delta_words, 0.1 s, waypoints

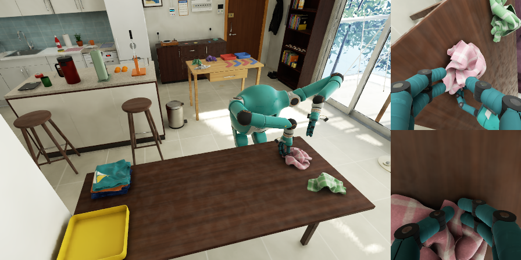R 559 942 1020, 0 100 -4, -20 4 98, 6, tips 0 -11 146, 12 11 147, -12 13 147. L 734 830 1083, -30 77 -56, -37 -64 -68, 26, tips 0 22 145, 12 -21 147, -12 -21 147. Base. Camera 959, -3 58 82, 100 5 0

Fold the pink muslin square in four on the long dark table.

R down 3 near 2 tipaway 0 close 6t500506500i500493500m500495500 L right 0t500500501i500499500m500500501 B500500500
